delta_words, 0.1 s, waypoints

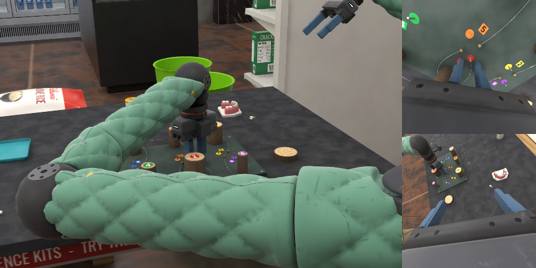R 318 268 1390, -73 66 -17, -13 11 98, 110. L -22 533 1111, 2 100 -2, 75 0 66, 26. Camera 555, -1 38 92, 100 2 0

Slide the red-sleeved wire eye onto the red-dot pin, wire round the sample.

R right 0 tipaway 0 L right 0 tipaway 0 open 4
